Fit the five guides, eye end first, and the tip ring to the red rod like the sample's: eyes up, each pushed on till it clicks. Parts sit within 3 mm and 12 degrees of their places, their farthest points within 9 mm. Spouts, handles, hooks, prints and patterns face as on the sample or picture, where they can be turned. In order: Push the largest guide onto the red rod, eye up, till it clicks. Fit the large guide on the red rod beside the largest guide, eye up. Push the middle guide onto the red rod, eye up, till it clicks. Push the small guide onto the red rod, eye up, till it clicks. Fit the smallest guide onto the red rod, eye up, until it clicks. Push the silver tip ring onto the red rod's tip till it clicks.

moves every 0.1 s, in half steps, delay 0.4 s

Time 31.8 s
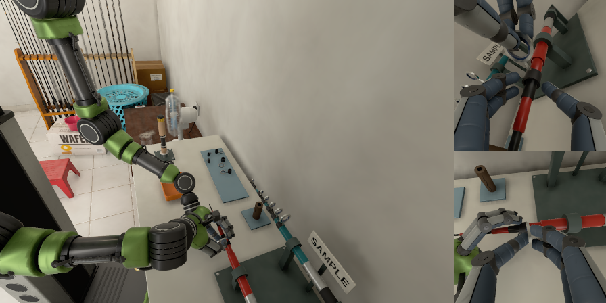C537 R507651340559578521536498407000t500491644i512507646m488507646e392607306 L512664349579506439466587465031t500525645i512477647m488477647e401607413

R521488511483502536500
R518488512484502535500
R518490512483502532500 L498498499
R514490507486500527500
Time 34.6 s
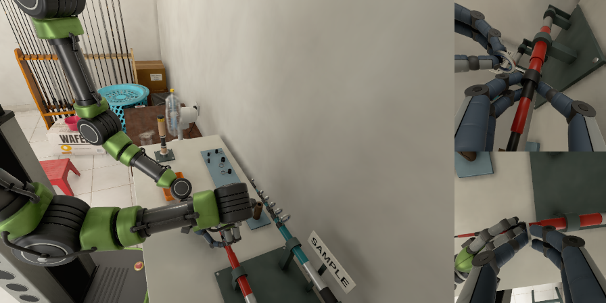C537 R514648343517599500536493407000t500490645i512507646m488507646e425600312 L513665349579495439485595473013t500516644i512481647m488490644e401607413

Rt500499500i500499500m500499500 Lt500481492i500521492m500509496
Rt500498500i500502500m500501500 Lt500481491i500522491m500509496
Rt500497500i500503500m500503500 Lt500482492
Rt500496500i500504500m500504500 Lt500484493i500522492m500501500
Rt500494500i500508500m500508500 Lt500486494i500521492m500499501
Rm500508499 Lt500488495i500519493m500498501
Rt500496500m500505500 Lt500489496i500517494m500498501
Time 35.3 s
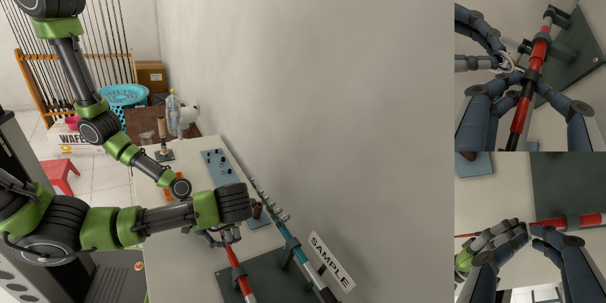C537 R514648343517599500536493407002t500489645i512508647m488509647e425600312 L513665349579495439485595473008t500514644i512481647m488497641e401607413

Lt500490496m500498501
Li500518493m500498501
Ri500501500 Lt500491497i500517494
Lm500498501
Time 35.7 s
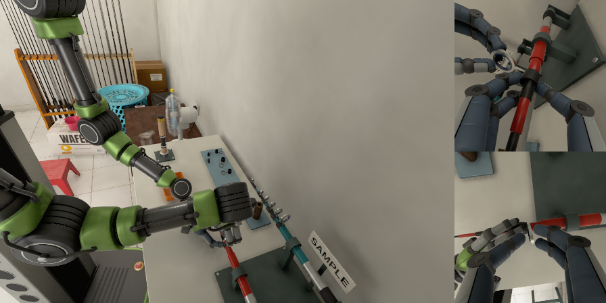C537 R514647343517598500536493407014t500484645i512515647m488515647e425600312 L513665349579495439485595474008t500514644i512481647m488497642e401607413

R496494500 Lt500492497
R494484499 Li500516495
R490470497501500498500 Lt500492497i500515495
R487458495502500496500 Lt500493497
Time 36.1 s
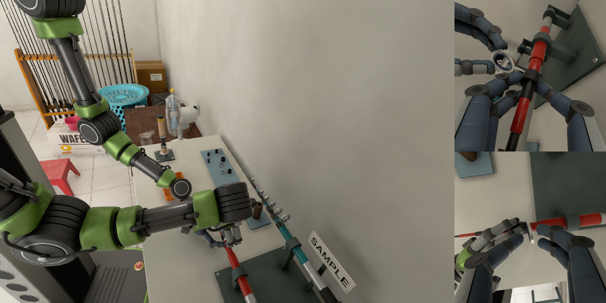C537 R514648343517599500536493407019t500482645i512517647m488518647e425600312 L512665349579495439485595474009t500515644i512481647m488495643e401607413

R477458483505502491500 Lt500493498i500514495m500498501
R466466466507502483500
R452480445511504474500
R443494429515504467500 Lt500496499i500511496m500496501
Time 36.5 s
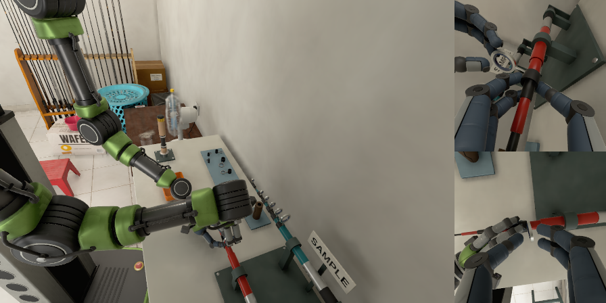C537 R513645343518598500536493407019t500482645i512518647m488518647e425600312 L512665349579495439485595474010t500515644i512481647m488494643e401607413

R436500421516504461500 L498498499498500499500t500499500i500508498m500495502
R435504418517504459500 L499500497496500498500t500498499i500509497
R435504418517504459500 L500500496494500494500t500496499m500498501
R436506421516506461500 L500502496494500494500t500497499i500507498m500499500
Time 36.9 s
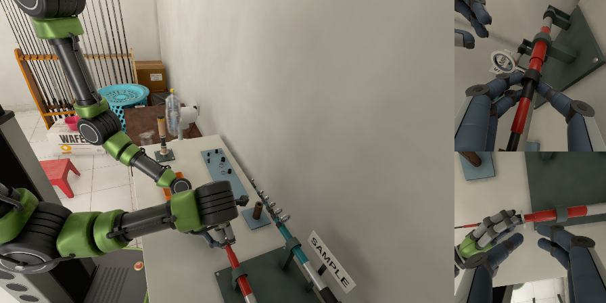C537 R508640338527596504534494406019t500482645i512518647m488518647e417603310 L512665349579495439485595474012t500516645i512482647m488493644e401607413

R444506430514506465500 L501502494492500494500t500495499i500508498
R455504444511504472500 L502502492t500494498i500509497m500501499
R470502463506502480500 L505500487495500497500t500495498
L506500480t500495498
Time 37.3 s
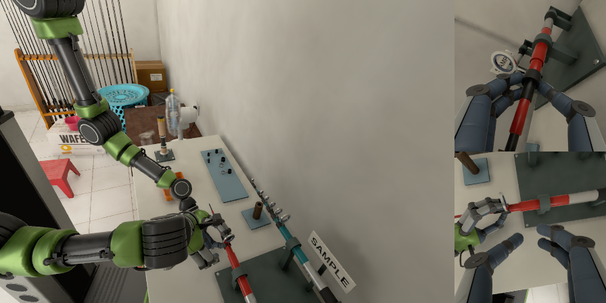C537 R498641325547587512531496405019t500482645i512518647m488518647e395607306 L512665349579493439487595472015t500518645i512482647m488489645e401606413

L508498477t500494498i500511496m500502500
L507498479t500491497i500513495m500504499
L504498484t500488495i500515494m500505498
Lt500489496
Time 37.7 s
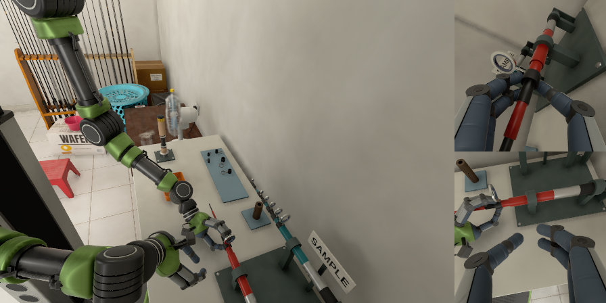C537 R492641316560578516528498404019t500482645i512518647m488518647e380606308 L513665347578489439489594468014t500517645i512482647m488489645e404606412

hold
Li500516494
Lt500489496
hold
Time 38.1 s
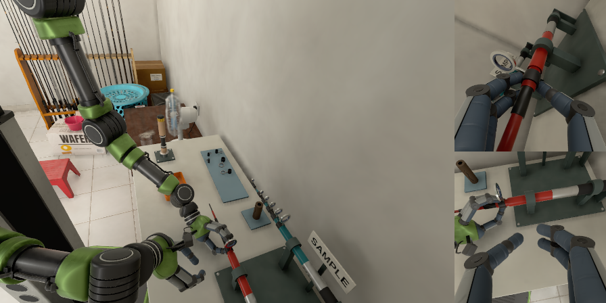C537 R492641316561578516528497404019t500482645i512518647m488518647e378606309 L515665344579489439489594468011t500516644i512482647m488493644e406606410

hold
L498498495
L501498489
L505498482
L505498478
L505498478
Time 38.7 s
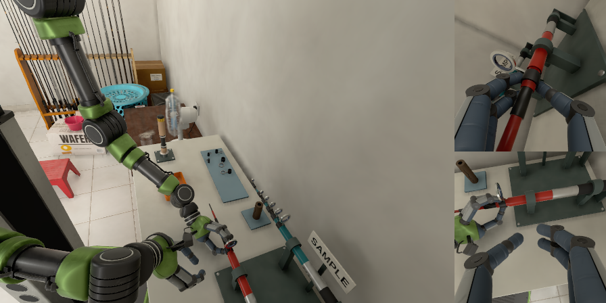C537 R491641316561578516528497404019t500482645i512518647m488518647e378606309 L515665344579489439489594468011t500516644i512482647m488493643e407606410

L504496480t500491497i500517494m500501500
L506496480
R497500496 Lt500491497i500520493m500502500
L504494484501502498500i500518494
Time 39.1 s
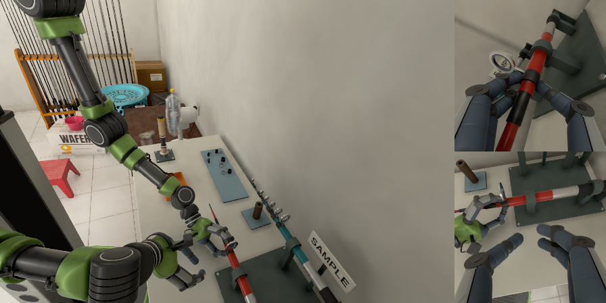C537 R491641316561578516528497404019t500482645i512518647m488518647e379606309 L515665342579489439489594468010t500515644i512481647m488493643e408605409

R498500495
Lt500490496i500516495
Lt500491497i500515496m500501500
L503494481t500492497i500514496
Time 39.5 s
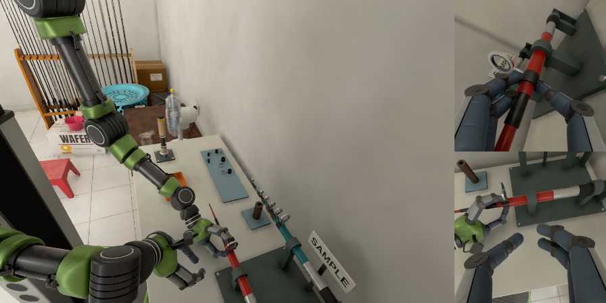C537 R491641316561578516528497404019t500482645i512518647m488518647e379606309 L516665342579488440489594468009t500514644i512481647m488493643e409605409

L505494478m500500499
L507494474t500493498m500500499
L508494472
L508492472t500491496i500518495m500503499
L508492472t500488495i500520494m500505498
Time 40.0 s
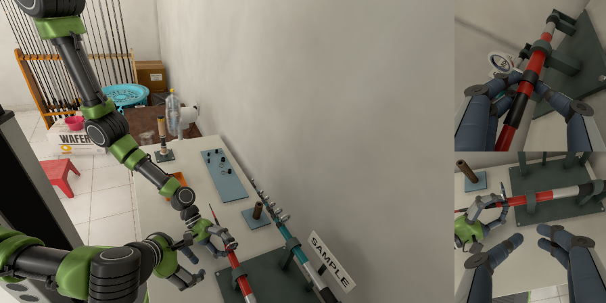C537 R491641316561578516528497404019t500482645i512518647m488518647e379606309 L516666342579488439489594468009t500513643i512480647m488493644e409605409

Lm500506498
Lt500487494i500521494m500506498
Li500522494
Lt500487494
